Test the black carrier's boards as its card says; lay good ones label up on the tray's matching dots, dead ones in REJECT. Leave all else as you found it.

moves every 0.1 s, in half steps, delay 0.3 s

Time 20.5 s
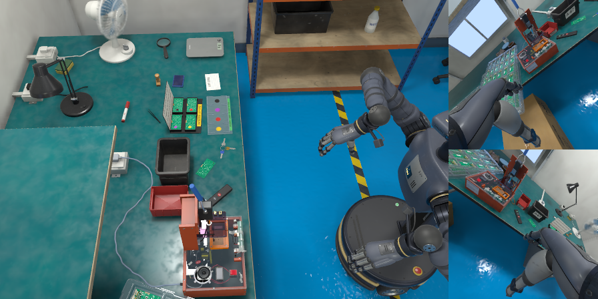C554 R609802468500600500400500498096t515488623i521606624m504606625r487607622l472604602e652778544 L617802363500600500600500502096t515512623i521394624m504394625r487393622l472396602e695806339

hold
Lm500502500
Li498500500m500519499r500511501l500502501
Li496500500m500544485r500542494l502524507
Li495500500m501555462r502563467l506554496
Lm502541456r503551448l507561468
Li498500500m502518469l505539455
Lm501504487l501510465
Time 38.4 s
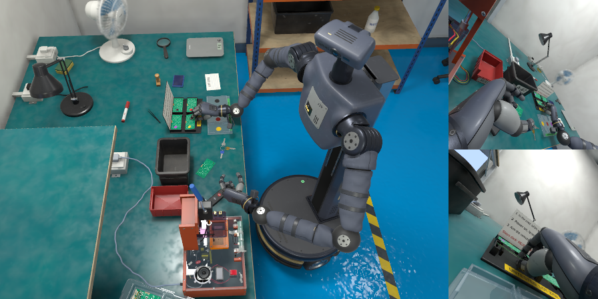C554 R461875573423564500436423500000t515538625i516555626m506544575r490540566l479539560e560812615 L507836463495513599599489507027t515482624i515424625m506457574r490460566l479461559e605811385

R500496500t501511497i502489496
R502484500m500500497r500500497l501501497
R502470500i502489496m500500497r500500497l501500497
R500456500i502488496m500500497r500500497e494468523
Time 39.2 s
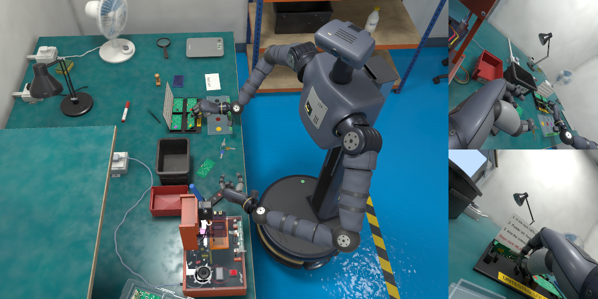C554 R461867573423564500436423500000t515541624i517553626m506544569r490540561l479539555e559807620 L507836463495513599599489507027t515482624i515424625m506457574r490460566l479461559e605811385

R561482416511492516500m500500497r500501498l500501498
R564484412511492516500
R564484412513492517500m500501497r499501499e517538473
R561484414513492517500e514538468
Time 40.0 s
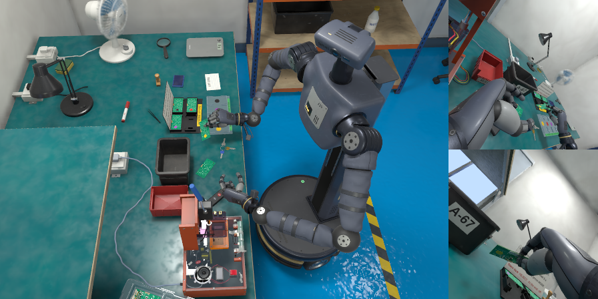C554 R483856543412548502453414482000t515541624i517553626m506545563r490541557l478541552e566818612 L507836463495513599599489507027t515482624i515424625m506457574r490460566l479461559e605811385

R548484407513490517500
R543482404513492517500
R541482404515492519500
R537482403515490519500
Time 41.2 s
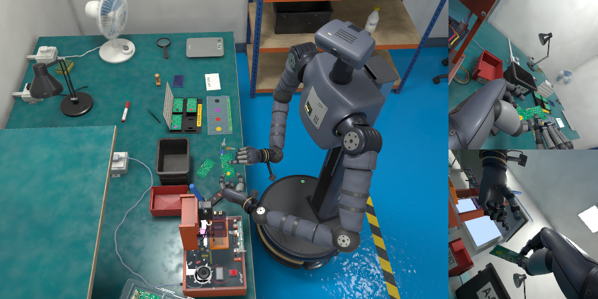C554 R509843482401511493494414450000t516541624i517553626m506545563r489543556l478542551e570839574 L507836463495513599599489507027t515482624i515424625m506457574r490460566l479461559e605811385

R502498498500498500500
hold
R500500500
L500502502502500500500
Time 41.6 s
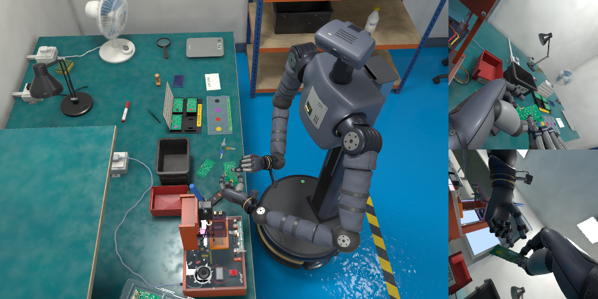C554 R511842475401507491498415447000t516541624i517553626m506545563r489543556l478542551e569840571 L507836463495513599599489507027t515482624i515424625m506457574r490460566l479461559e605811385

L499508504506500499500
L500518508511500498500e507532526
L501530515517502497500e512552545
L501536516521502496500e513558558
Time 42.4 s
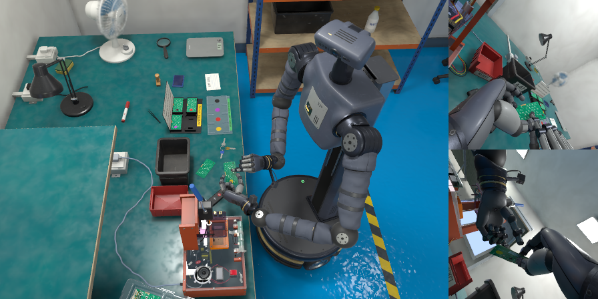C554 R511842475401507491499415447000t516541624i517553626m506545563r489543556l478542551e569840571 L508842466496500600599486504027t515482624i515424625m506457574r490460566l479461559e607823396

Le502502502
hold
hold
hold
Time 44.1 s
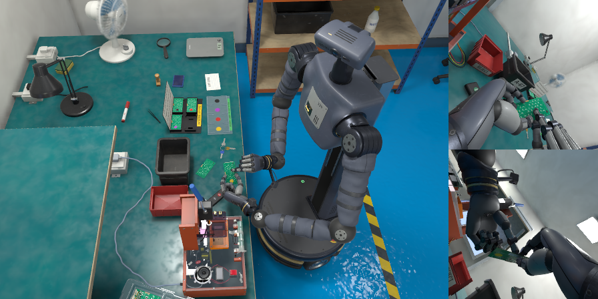C554 R511842475401507491499415447000t516541624i518553626m506545563r489543556l478542551e569840571 L508845468496496600599485504018t515476624i515430625m506456569r491460561l480460555e607825399

R502500500t500499500i500501500 Li501514496m500500497r499499498l500499498
Rt500498500i500503500 Lt501485496
R508498502t500497500i500503500 Li501515496m500499498
R520496502t500494500i499507500m500500502r500499501l500499501 Lt501484496r500499499l500499499
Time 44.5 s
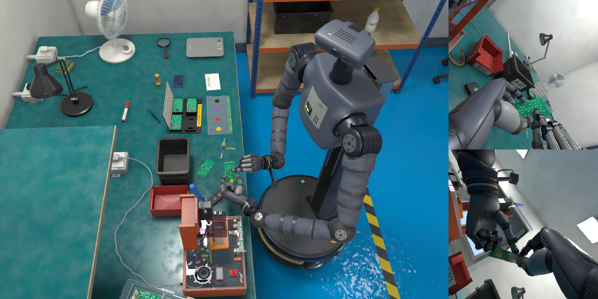C554 R511842475401507491499415447000t515540624i517554626m506545563r489543556l478542551e569840571 L508845468496496600599485504017t515476624i516430625m506456565r491460558l479460552e607825399

R536496501t500485500i499514500r501497503 Lt501483496i502516496m500499499
R555494502t500478500i499521499m500499507r500498506l501498505 Lr500499499
R560492503t500478500i499522500m500499504l501499504 L503496496498500500500t501483495r500498499
R550492504m500499508r500500503 L507488485494500501500
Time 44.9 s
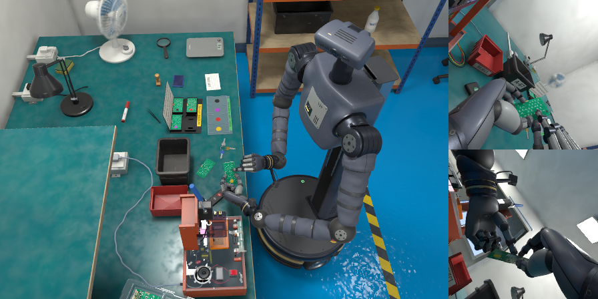C554 R514841475401507491499415447002t515535624i517559626m506545564r490542556l478541551e571840572 L508846468496496600599485504018t515476624i515430625m506455563r490459557l479459551e607826399

R536496501498502500500r500500502l500500502 L515476466487500504500
R527498499495504495500r500500502 L523462441478500506500
R515504495488506489500m500500502r500500502l500500502 L532456421470502508500t502482495i503518495
R498508491479508484500r500500502 L538462408466502510500t502479494i503521494
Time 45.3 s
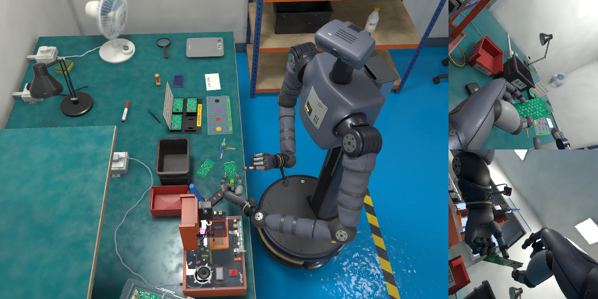C554 R525840476401508491499415447036t515512624i516582626m506543571r490540562l478540555e577840573 L509844466496499600599486504018t515476624i515430625m506455563r490457556l478459551e609822395

R481512490474510479500r500500502l501500502 L541480404464502509500t502477493i503523492e544422439
R475514491472512476500r500500502 L539504404464502509500t502476493i503524492e543434455
R475514491472512476500 L533520402466502508500e538450471
R475514491472512474500l500500501 L524524399470502506500e528464481
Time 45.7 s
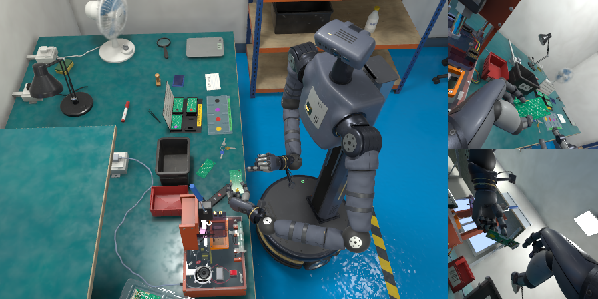C554 R527841475401516494488410458038t515511624i515583626m506543574r490540564l478540558e581841567 L516837449496522598600493506018t516476624i515430625m506455563r490457556l478459551e618807381

R475512491474512475500 L512520394475502505500
R475514491474512477500 L500512392479502504500
R475514491472512476500 L494506393484502501500
R475512491472512476500 L489504396485502501500
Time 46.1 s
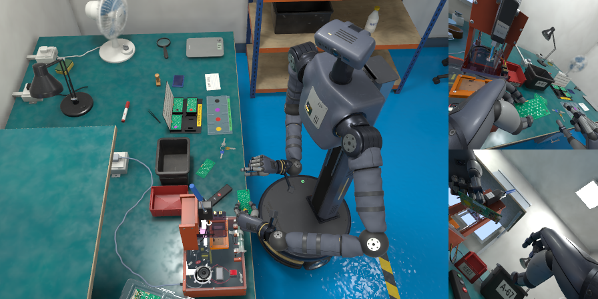C554 R522845473405533498469407479038t515511624i515583626m506543574r490540566l479539559e584842559 L522841427495544590600500506018t516476624i514430625m506455563r490457556l478459551e624798376

R475514493472512476500e498500467 L491504409487502502500
R475514493472512476500e477500471 L494502436492500500500
R473514493472512476500e462500474 L495500462496500501500
R473514493472512476500e457498478 L497500485
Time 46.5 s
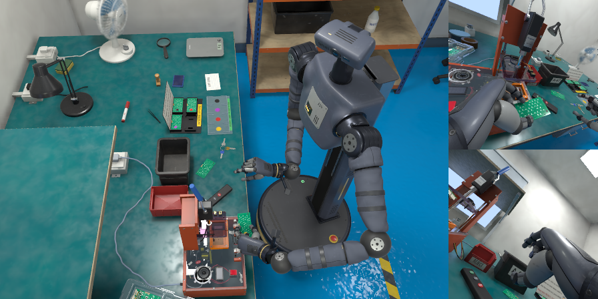C554 R517849471412548498452412501038t515511624i515583626m506543574r490540566l478539559e585842551 L521843404495555584600502504018t516476624i514430625m506455563r490457556l478459551e621797375

R475514493472512476500e455498479 L498500498498500500500
R475514493472512474500e455496481
R475514493474512475500e454494485
R475514493474512477500e454492487
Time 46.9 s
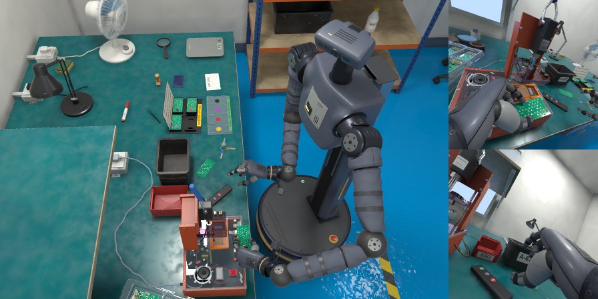C554 R511852469421561493439424523038t515511624i515583626m506543574r490540566l478539559e576842546 L520844397495557582600503504018t516476624i514430625m506455563r490457556l478459551e620797375

R474514495472512476500e453492489 L500500500
R473516495472512476500e457492492
R473516495472512476500e465492491
R474516495472512474500e469492492
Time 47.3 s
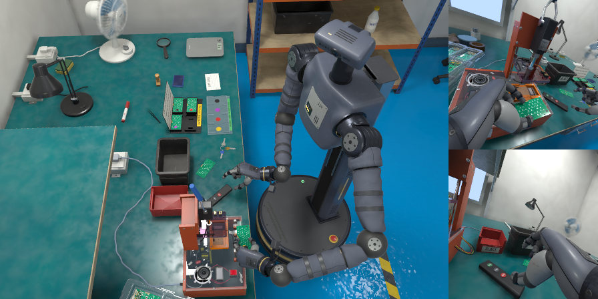C554 R506856467432572486430443543038t515511624i515583626m506543574r490540566l478539559e566840543 L520844397495558582600503504018t516476624i514430625m506455563r490457556l478459551e620796375

R474514495472512474500e479494494
R473516495474512477500e480494496
R474516495474510477500e478494498
R476516495474510477500e484496499
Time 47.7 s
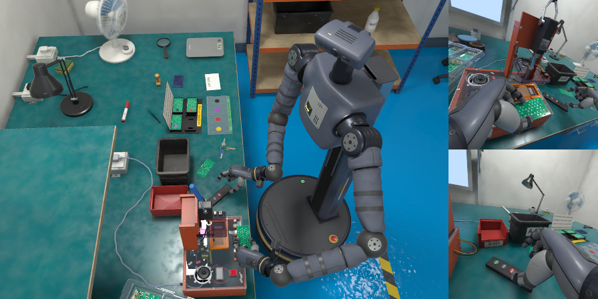C554 R501860466444579475426467559038t515511624i515583626m506543574r490540566l478539559e560839542 L520844397495558582600503504018t516476624i514430625m506455563r490457556l478459551e620797375

R478514496477510481500
R484510497484508487500
R492504500489504492500
R498502500
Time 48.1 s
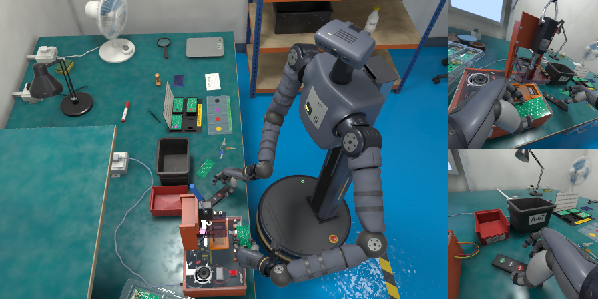C554 R496864464456582464428491569038t515511624i515583626m506543574r490540566l478539559e557838541 L520844397495558582600503504018t516476624i514430625m506455563r490457556l478459551e620797375

hold
hold
hold
R500510502 L488502500
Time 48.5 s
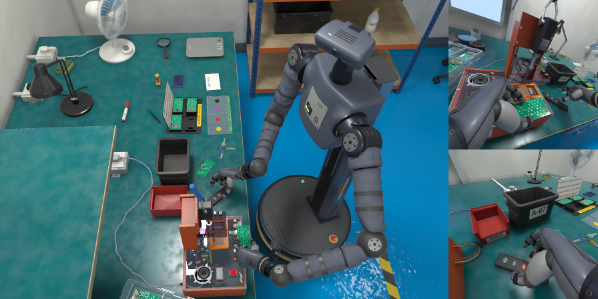C554 R494865464459582459430500571038t515511624i515583626m506543574r490540566l478539559e557838541 L520844397495558582600503504018t516476624i514430625m506455563r490457556l478459551e620797375

R500524502500500498500 L471504501498502500500
R499536504 L445510500498504502500
R498540502 L423512499496506501500e415522516
R498538502500502500500 L415516508496506499500e404518522
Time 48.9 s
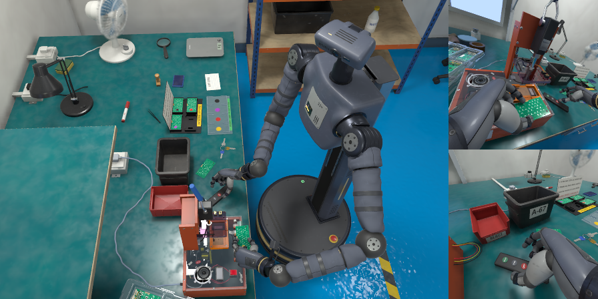C554 R495867464459582460430500571038t515511624i515583626m506543574r490540566l478539559e558838541 L517844397496558581600503503018t516476624i514430625m506455563r490457556l478459551e617798375

R500530502 L420516515496506497500e409512527
R502522502 L444518528497504495500
R502518500 L470516539497502495500
R502510500 L487514538497500495500
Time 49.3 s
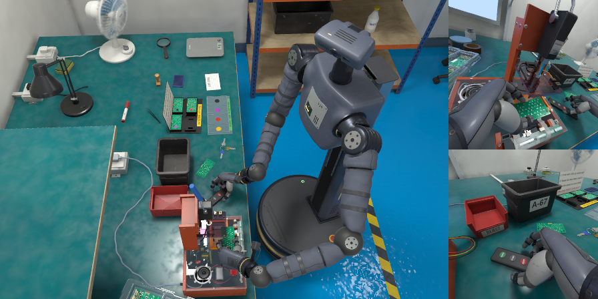C554 R494875464459582460430500572038t515511624i515583626m506543574r490540566l478539559e559838541 L501848398500559580600502499018t516476624i514430625m506455563r490457556l478459551e598802380

L492514529495500495500
R500500500 L495514515493500497500
L497512506492500498500
L498506502
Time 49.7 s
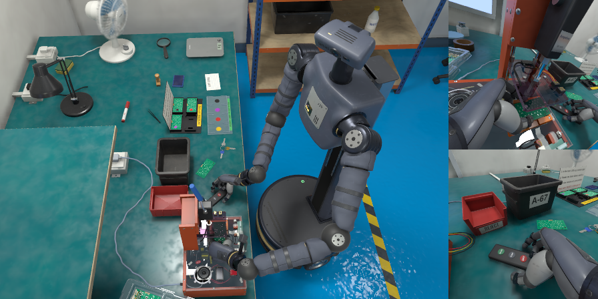C554 R494877464459582460430500572038t515511624i515583626m506543574r490540566l478539559e559838541 L496851405503562579600498497018t516476624i514430625m506455563r490457556l478459551e593804382

L496502499498498502500
R500500500 L498502500497498504500
L500502500497500506500
L502502498497500507500
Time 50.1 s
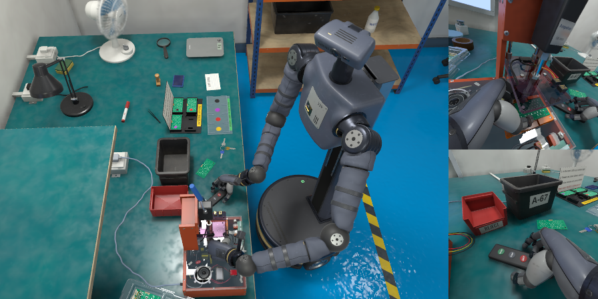C554 R494877464459582460430500572038t515511624i515583626m506543574r490540566l478539559e559838541 L495853406503564576600498498018t516476624i514430625m506455563r490457556l478459551e593804383

L502502500497500507500
hold
hold
hold
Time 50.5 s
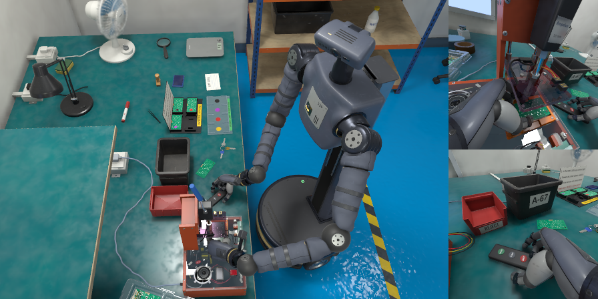C554 R494877464459582460430500572038t515511624i515583626m506543574r490540566l478539559e559838541 L495853406500566575600503498018t516476624i514430625m506455563r490457556l478459551e595805383

Rt500509500i500492500 Lt501478493i504521493m500500501r500500501l500500501
Rt500512500i500489500 Lt500489497i502511497m500501505r500502503l500500503
Rt500511500i500488500 Lt499502500i500499500m500501509r500501505l501502507
Rt500510500i500492500 Lt499506500i499494500m500499508r500502505l500502504
Rt500504500i500494499 Lt499507500i500493500m500500503l500501502
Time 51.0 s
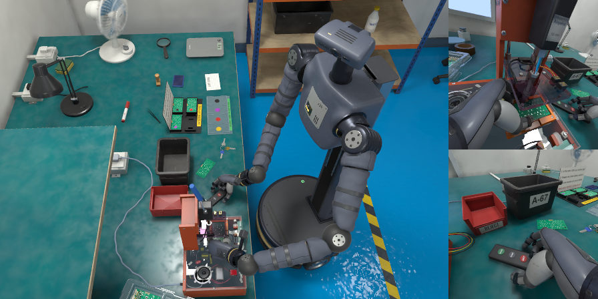C554 R494877464459582460430500572031t515515624i515579626m506543574r490540566l478539559e559838541 L495854406500567575600503498018t516476624i515430625m506455563r490457556l478459551e595805383

Ri500493498 Lt499508500i500495500m500500502r500500502l500500502
Rt501512497i502484496m500500497r500500498l501500498 Lt499506500i500499500m500500502r500500502
Rt502522494i503476493r500500497 Lm500500503r500500502
Rt502525492i503476492m500500497l501500497 Lt499503500r500500502l500500502
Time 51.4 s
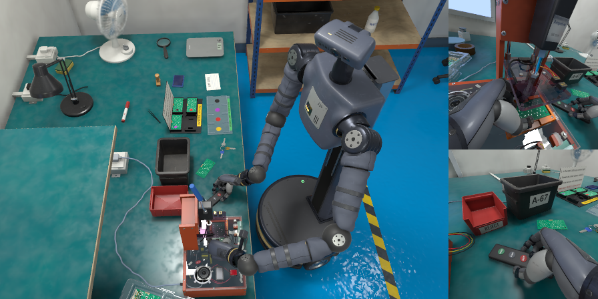C554 R494877464459582460430500572021t515522625i515571626m506543574r490540566l478539559e559838541 L495853406499567575600503498025t516480624i515424625m506456571r490460562l478460556e595805383

Rt502526492i503474492m500500497r500500497 Lr500500502
Rm500500497r500500497l500500498 Lt498502500
Rm500500497l500500498
Rm500500497r500500497l500500498 Lt498501501r500500501
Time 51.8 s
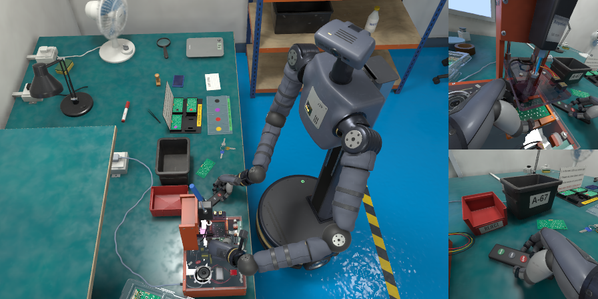C554 R494877464459582460430500572019t515522624i515569625m506543571r490540563l479539557e559838541 L495854406500567575600503498028t516483624i515424625m506456574r490459564l478461559e595805383

R500494500 L500498498502498500500
R500482500m500500497r500501497l500501498 L501494496504494501500
R502464500502498500500e489498502 L507488487506492499500t498500500
R504448501506494501500 L514480472508492500500
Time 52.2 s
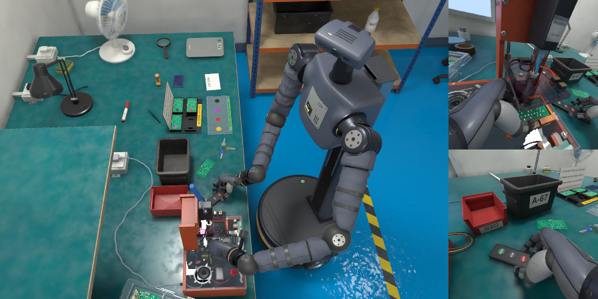C554 R494877464459582460430500572019t515522624i514569625m506543568r490540560l479540555e559838541 L495853406500567575600503498028t516484624i515424625m506456574r490459566l478460560e595805383

R510440502514488503500m500501498r500501498l500501498 L524474458508494500500t500499499
R518436501520480504500 L538472450t501499499
R522436502523476506500 L554472453t501499500
R524436503525474507500t501525492m500501499r500502499e473494511 L568474462498500502500e565466472
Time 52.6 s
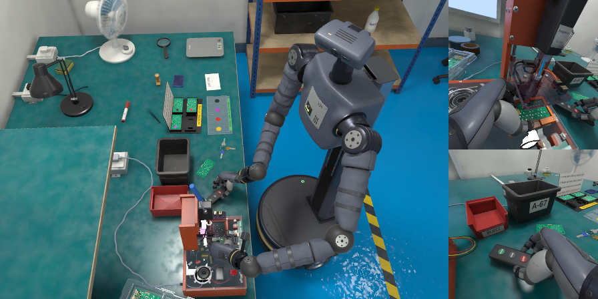C554 R495869464460583461428498569019t515523624i514569625m506543565r490541558l478541553e557838542 L497850402495563578600502504028t514484625i515424625m506456574r490459566l478460560e599803381

R524436503527474505500 L566478474496500501500
R524438503527474505500 L548484485496500499500
R524438503526474505500 L526492493
R522438502526474505500 L509496498498502500500
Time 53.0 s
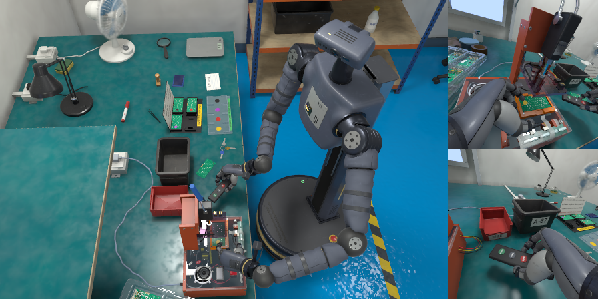C554 R500855465462588470417483554020t515523624i514569625m506545563r490542556l478541551e552837544 L509845392494563577600503505027t514483625i515424625m506456574r490459566l478460560e611797375

R522438502525472507500e464484497 L502500500
R524440503525472507500e462482497
R522440504526474505500e465480491
R522442502524476505500e468480486
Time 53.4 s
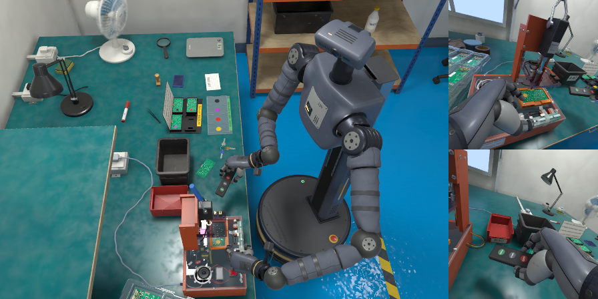C554 R505842466464591480410471533020t514523624i514569625m506545563r490543556l478541551e546834543 L514843391495564576600503504027t515482625i515424625m506456574r490459566l478460560e614795374

R518452499520480504500
R512466500514486503500
R508482502508492502500
hold
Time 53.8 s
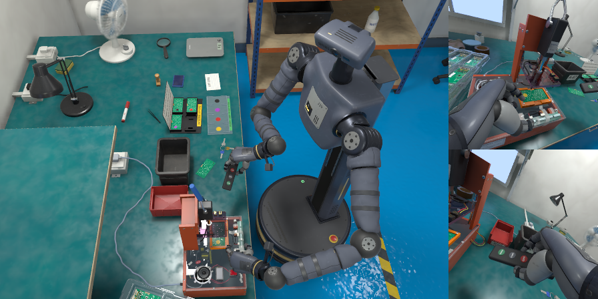C554 R510830467463592489407464509020t514522624i514569625m506545563r490543556l478541551e539830541 L514843391495564576600503504027t515482625i515424625m506456574r490459566l478460560e614795374

hold
hold
L495500495496498501500
L492500486491498504500
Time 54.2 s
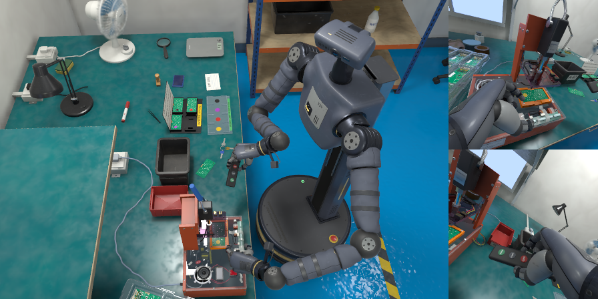C554 R511827467462592492407463503020t514522624i514569625m506545563r490543556l478541551e538829540 L514843391495564576600503504027t515482625i515424625m506456574r490459566l478460560e614795374

R500498500 L486502475482498507500
L480502466474496509500
L475502463467496512500
L473504458465496514500
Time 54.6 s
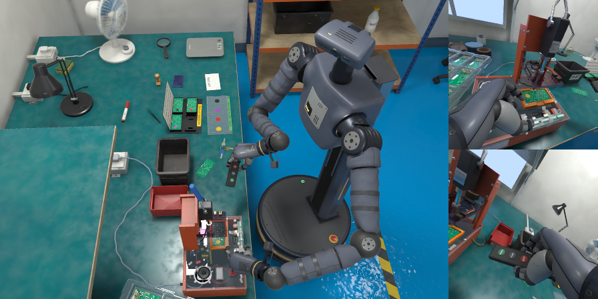C554 R511827467463592492407463503020t514522624i514569625m506545563r490543556l478541551e538829540 L512844388492569572600506505027t515482625i515424625m506456574r490459566l478460560e614795374

L473506458465494514500
L473504458467494514500
L475504461467496514500
L478510465471496511500
